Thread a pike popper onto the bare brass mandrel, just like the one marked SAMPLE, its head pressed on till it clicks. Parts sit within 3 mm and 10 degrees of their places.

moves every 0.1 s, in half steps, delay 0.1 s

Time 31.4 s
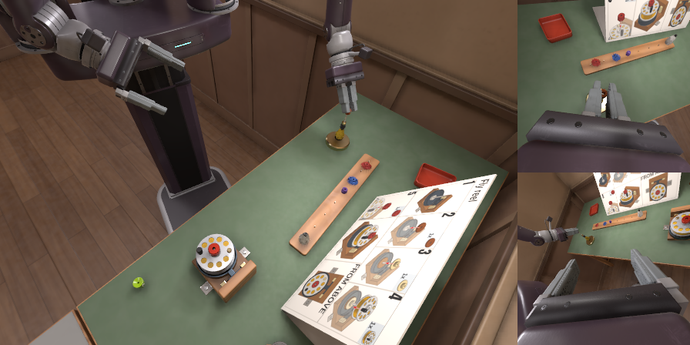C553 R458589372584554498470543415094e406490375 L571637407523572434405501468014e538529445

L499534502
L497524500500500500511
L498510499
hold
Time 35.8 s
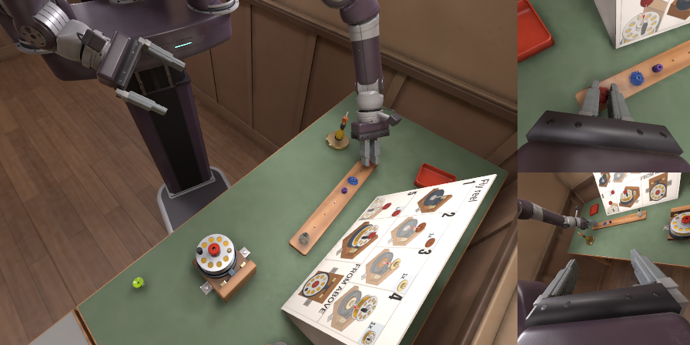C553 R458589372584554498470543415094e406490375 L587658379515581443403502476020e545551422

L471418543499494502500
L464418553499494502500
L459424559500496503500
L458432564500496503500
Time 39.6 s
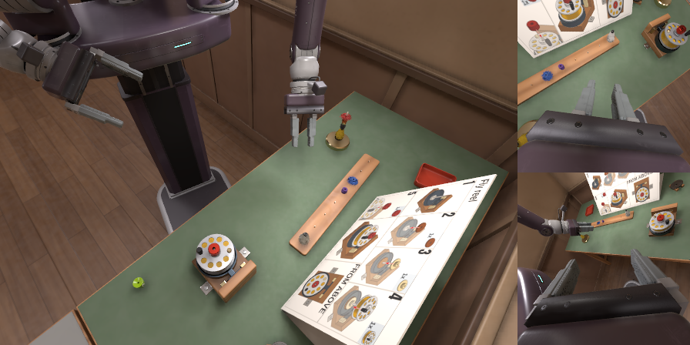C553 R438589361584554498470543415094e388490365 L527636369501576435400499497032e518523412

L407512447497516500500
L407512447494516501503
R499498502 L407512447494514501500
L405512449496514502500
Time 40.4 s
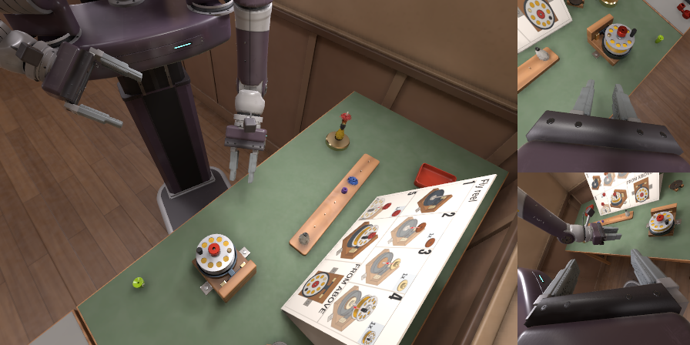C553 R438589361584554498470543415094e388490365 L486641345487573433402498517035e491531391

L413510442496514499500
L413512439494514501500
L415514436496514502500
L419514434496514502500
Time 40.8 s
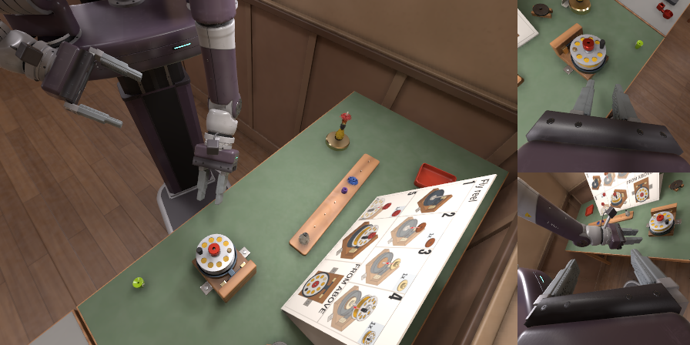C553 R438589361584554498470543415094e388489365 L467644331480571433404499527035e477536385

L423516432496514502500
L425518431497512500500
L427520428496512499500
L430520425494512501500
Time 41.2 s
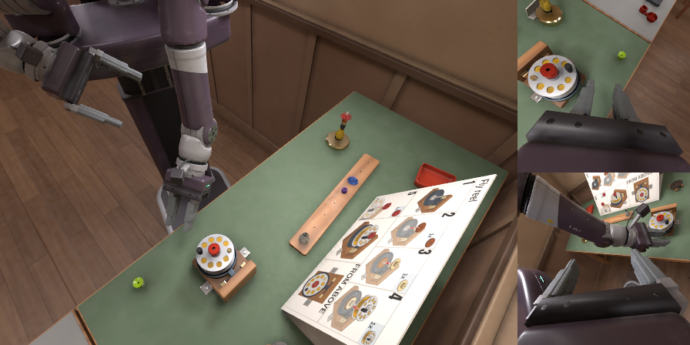C553 R437589361584554498470543415094e388489365 L450649315474570433407500536035e467544379

L434524425496512502500
L438526424497512500500
L444528426496512499500
L452530432496512502500
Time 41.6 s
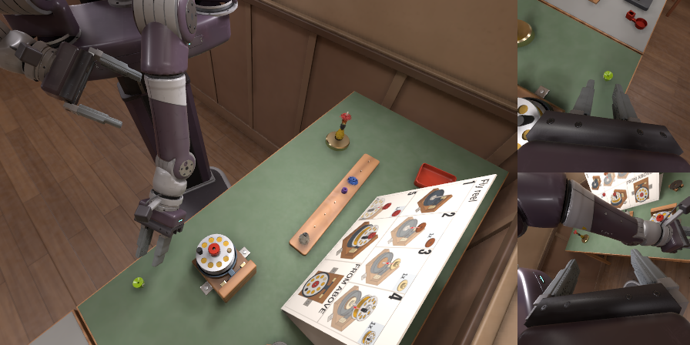C553 R437589361584554498470543415094e388489365 L435655298467568435411500545035e461557373

L469526453497508500500
L484520475497504500500
L493508489497502500500
hold
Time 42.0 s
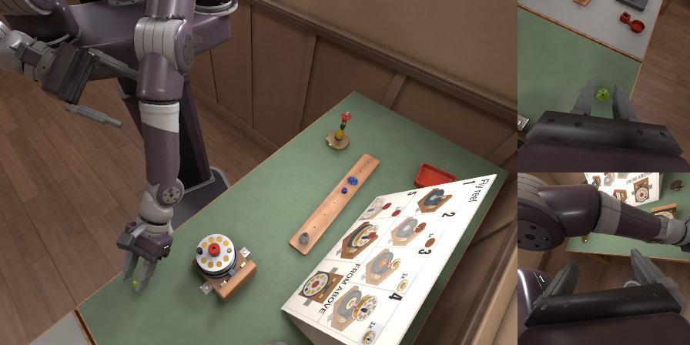C553 R437589361584554498470543415094e388489365 L430660291464567435413500549035e459566371

hold
hold
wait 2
R502498504 L503498502
hold
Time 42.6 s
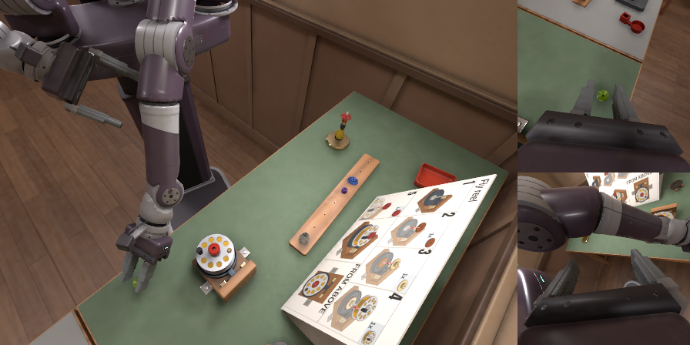C553 R437589361584554498470543415094e388490365 L431660291464567435413501549035e459566371

R501498506 L503498502
hold
hold
hold
L498504503
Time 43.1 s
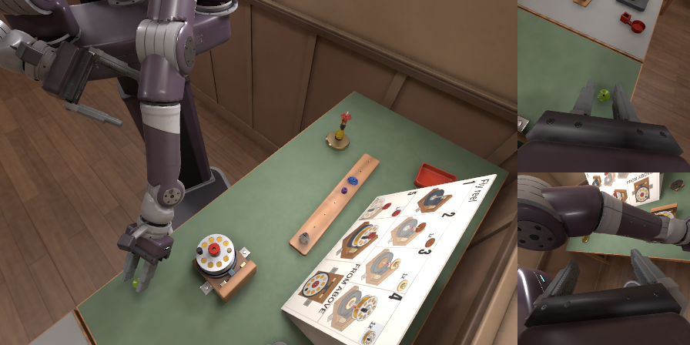C553 R437589361584554498470543415094e388489365 L431660291464567435413501549035e460567371

L495508503500500503500
L495512503
L498516503499500502492
L500516503
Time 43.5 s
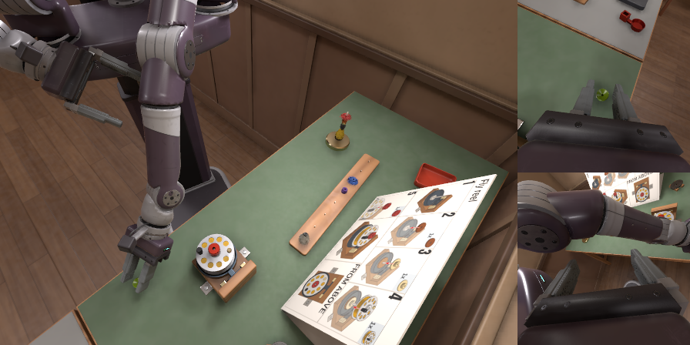C553 R437589361584554498470543415094e388489365 L430662291464567435413499549035e459570371

L502512504
L502504501
hold
L500498503
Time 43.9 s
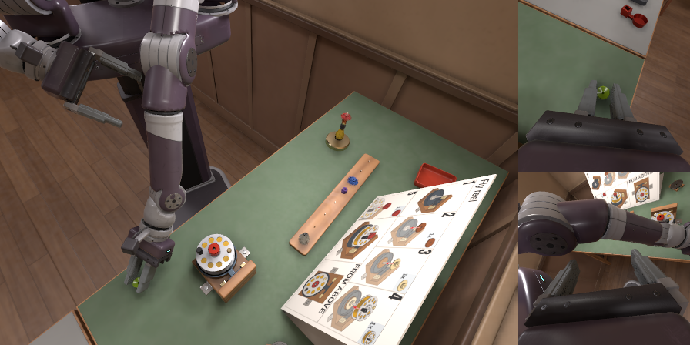C553 R437589361584554498470543415094e388489365 L430665291463567435413499549027e459572371

L500498503500500500473
L500498503
hold
hold
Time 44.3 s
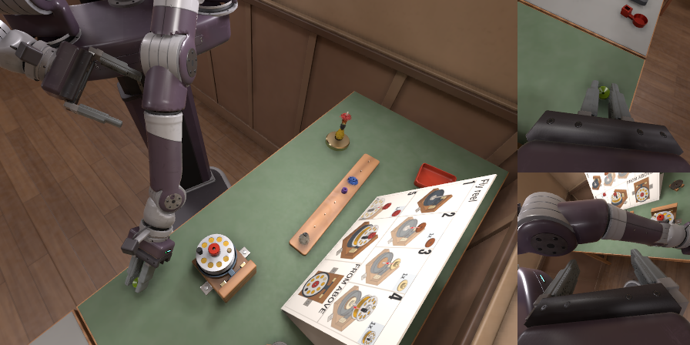C553 R437589361584554498470543415094e388489365 L430665291463567435413499549021e459572371

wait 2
L505486509500498500500
L514476521500496500500
L530468543500492500500
R502498504 L548464565500488500500
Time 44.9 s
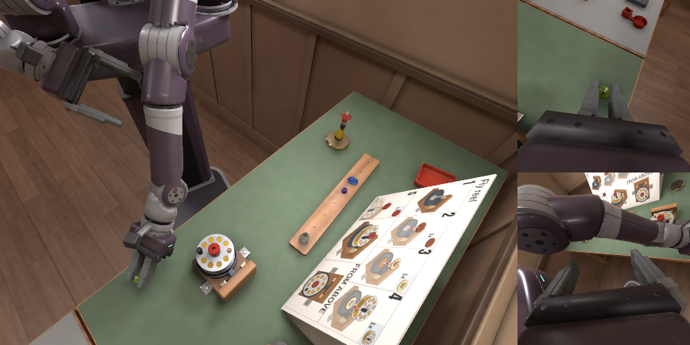C553 R437589361584554498470543415094e388490365 L433661296466567434411500546021e460565373

L559466577500484500500
L567470580500484500500
Re499500502 L571472581501484498500e528442522
L572472579501484498500
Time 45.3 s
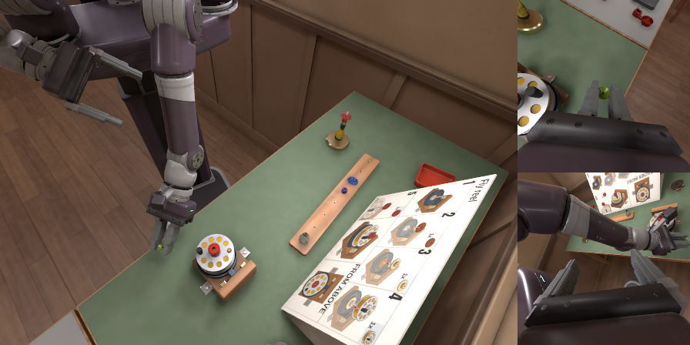C553 R438589362584554498470543415094e388490365 L448654313474567430406500535021e466551379

L574474578500484500500
L578476576500484500500
L579474574500484500500
L580474573500484500500
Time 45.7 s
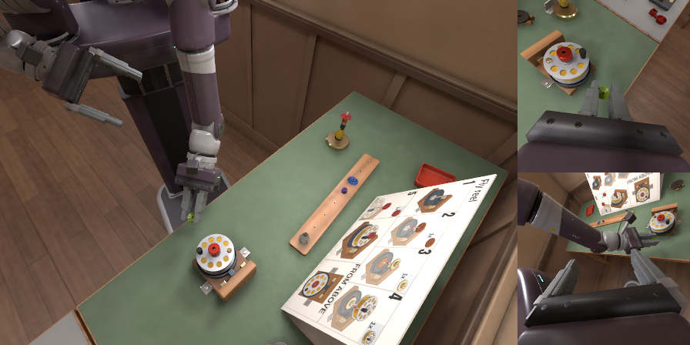C553 R438589361584554498470543415094e388490365 L464649329482567428403500524021e475542385

L583474572500484500500
L584474571500484500500
L584476568500484500500
L585476567498484499500
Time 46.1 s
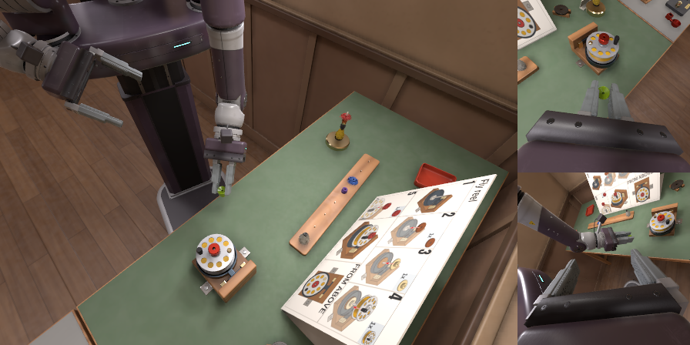C553 R438589362584554498470543415094e388490365 L483643344491567426401500512021e487535392

L588476566498484499500
L588476563500486500500
L588476563501486498500
L590478563501484498500e555478569
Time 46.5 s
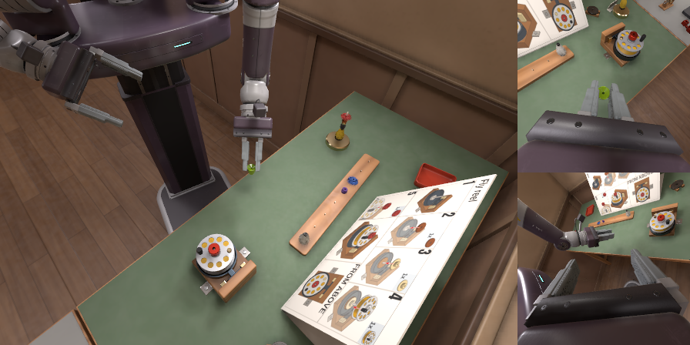C553 R438589362584554498470543415094e388490365 L502638358499567426400500502021e503530403

Re499500504 L592480561500484500500e554480570
L592480561500486500500
L592480561501486498500
L593482560501486498500
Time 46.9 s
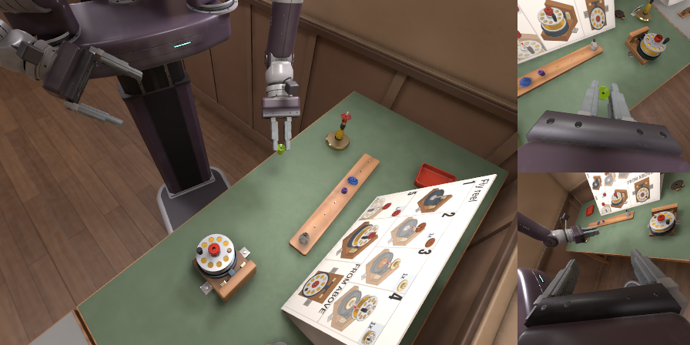C553 R438589362584554498470543415094e388489365 L522634372507567426400500491021e514526418

L593482560501486498500
L593484563501486498500
L592486564500486500500
L592488564500486500500
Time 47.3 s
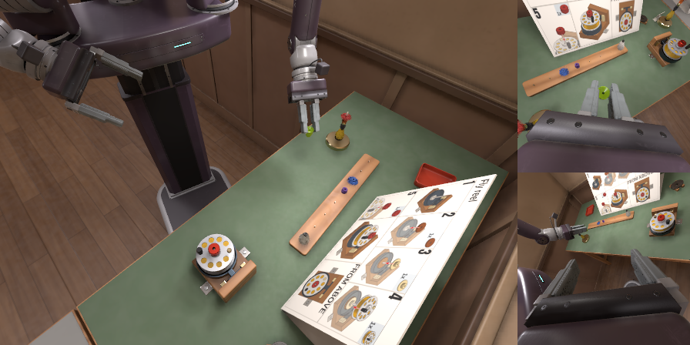C553 R438589362584554498470543415094e388489365 L543631385514567427402500481021e523524431

L591492566501486498500
L589494567501486498500
L585494567501486498500
L578498563501488498500
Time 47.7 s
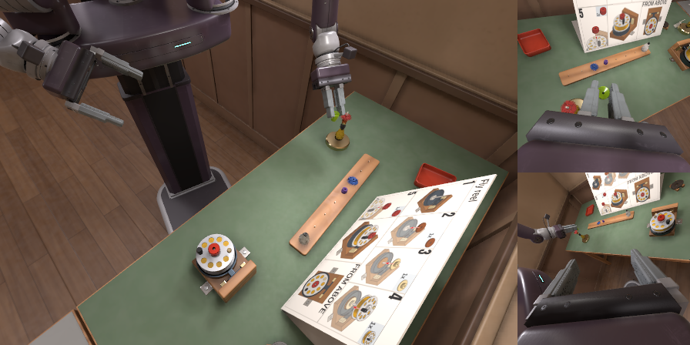C553 R438589362584554498470543415094e388489365 L562629399521567429404501472021e529525442

L557500550501490498500
L535500533
L518498516
L503498505502498501500
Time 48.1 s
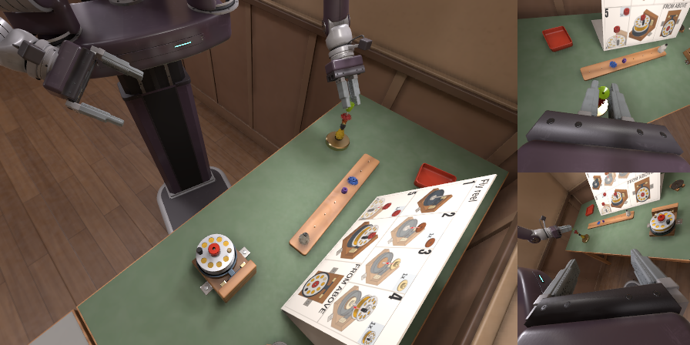C553 R438589362584554498470543415094e388489365 L571630407524567430405501468021e532526447

hold
hold
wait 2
L498498499
L497498498
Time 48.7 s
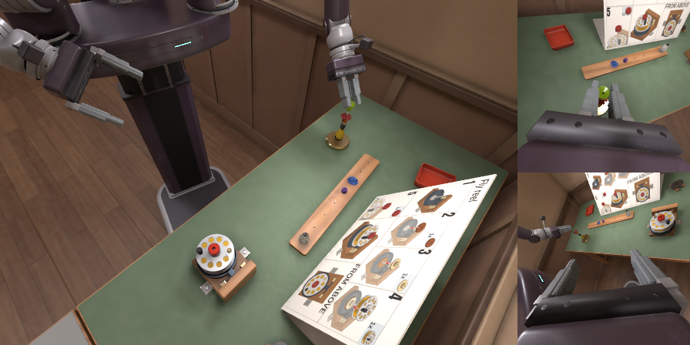C553 R438589362584554498470543415094e388489365 L571630407525567430406501467021e532526446

L496498499
hold
hold
hold
L497502500498500496500
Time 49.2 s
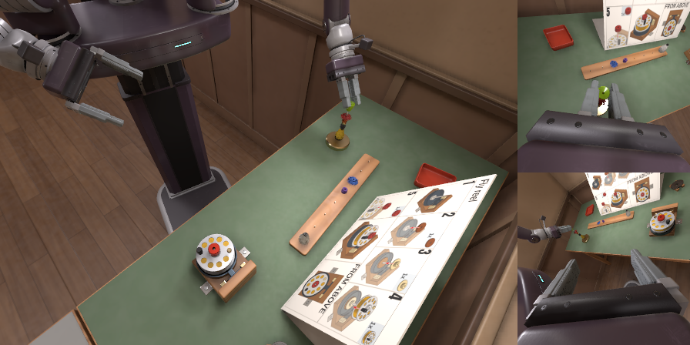C553 R438589362584554498470543415094e388489365 L571630407525567430406501467021e532526446

L497506500
L497510500498500496500
L497510500
L497510500
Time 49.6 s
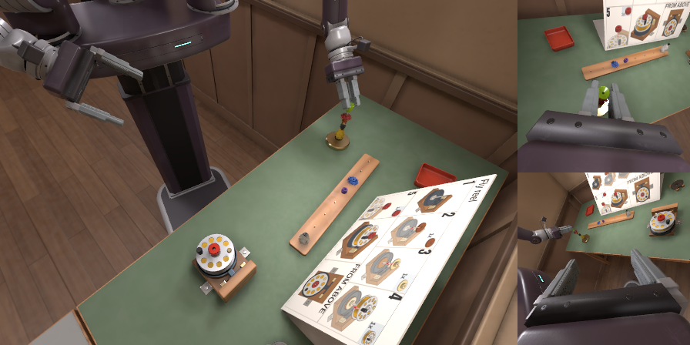C553 R438589362584554498470543415094e388489365 L571632407526566429406503467021e532529447

L497510500
L497512500
L497514500
L497516500
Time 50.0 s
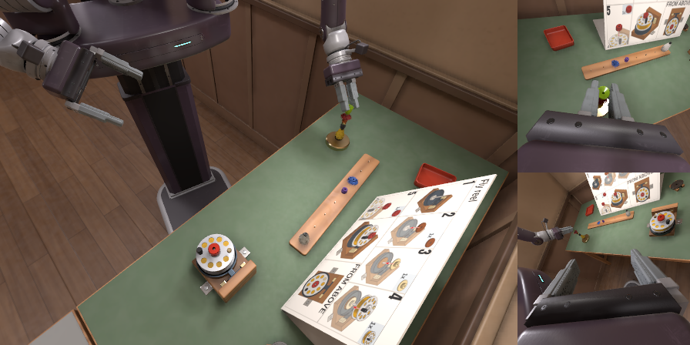C553 R438589362584554498470543415094e388489365 L571633407527565429406503467021e533531447

L497516500
hold
hold
hold
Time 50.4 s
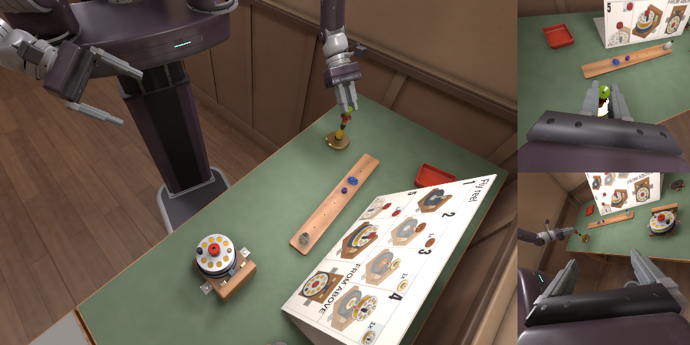C553 R438589362584554498470543415094e388489365 L571635407527565429406503467020e533532447

L497502500
L497500500
L497498500
L497496500
hold
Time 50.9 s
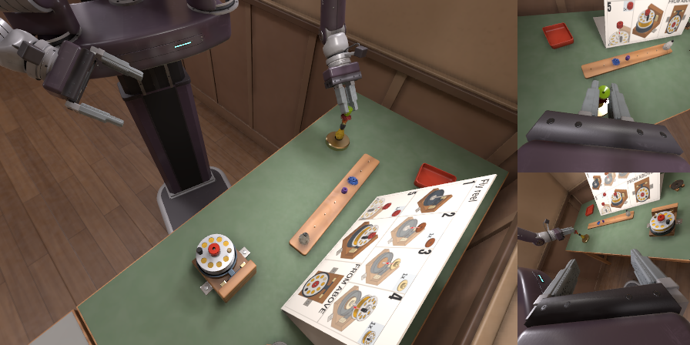C553 R438589362584554498470543415094e388489365 L571635407526566430406503467020e533532447

hold
L497496500500500500525
hold
hold
hold
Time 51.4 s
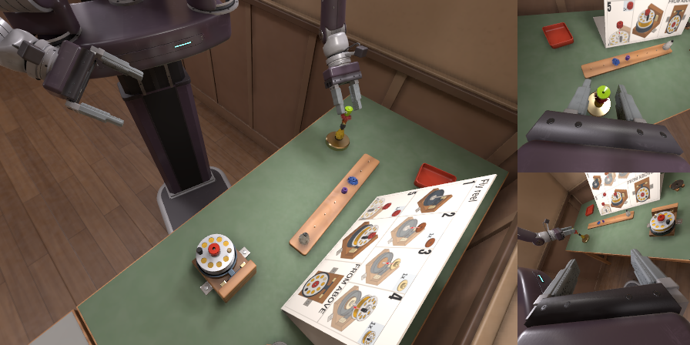C553 R438589362584554498470543415094e388489365 L571635407526566430406503467045e533531447

L498498499
hold
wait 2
L496486505
L492470514
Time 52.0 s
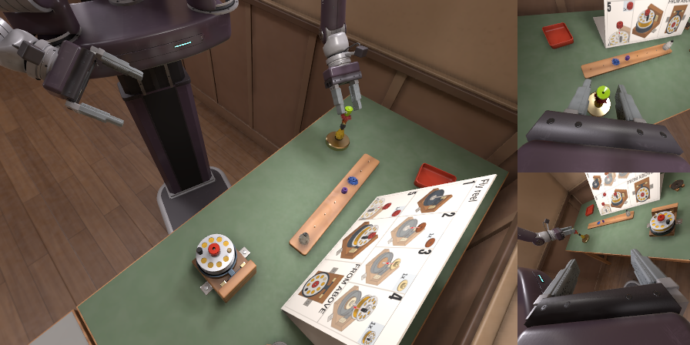C553 R438589362584554498470543415094e388489365 L571634407526566430406503467045e533530447

L484454533
L478442551
L474442563
L471450566
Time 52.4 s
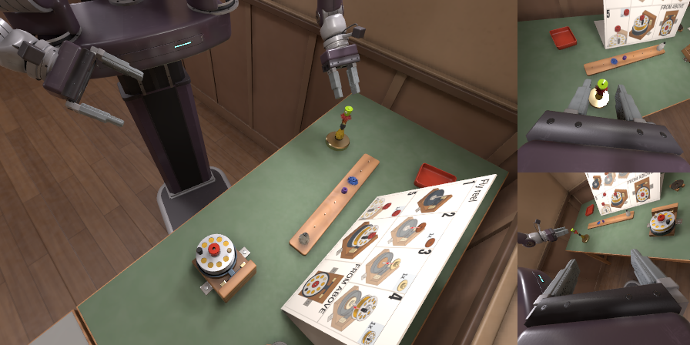C553 R438589362584554498470543415094e388489365 L567623418527566430406503467045e528520454

L478464551
L485478532
L495490513
L498496503
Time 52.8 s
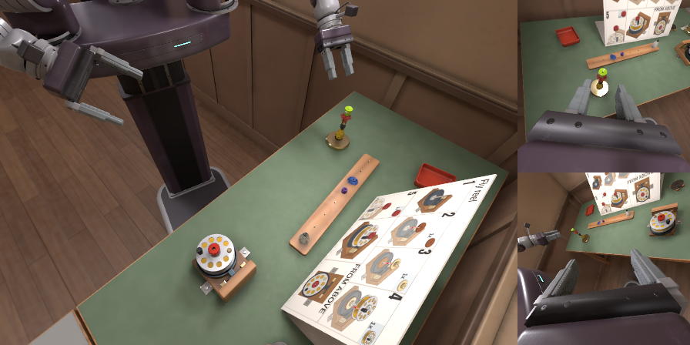C553 R438589362584554498470543415094e388489365 L564617426527566430406503467045e524515459

hold
hold
hold
hold
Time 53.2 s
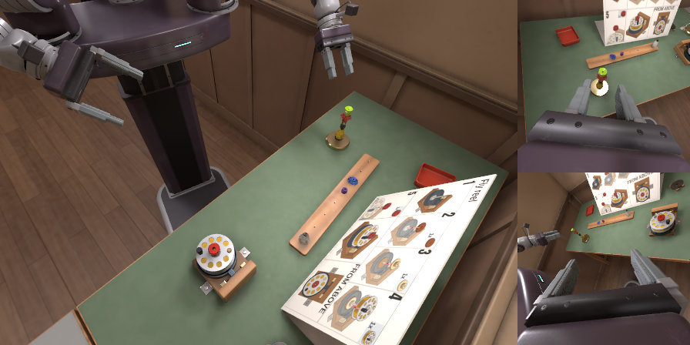C553 R438589362584554498470543415094e388489365 L564617426526566430406503467045e524515459

hold
hold
hold
hold
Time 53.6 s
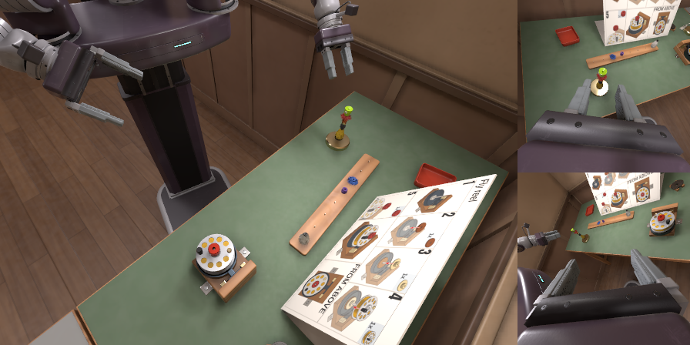C553 R438589362584554498470543415094e388489365 L564617426526566430406503467045e524515459

hold
hold
hold
hold
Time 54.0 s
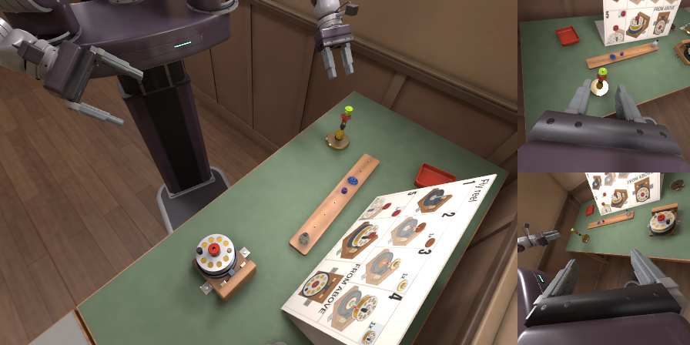C553 R438589362584554498470543415094e388489365 L564617426526566430406503467045e524515459

done
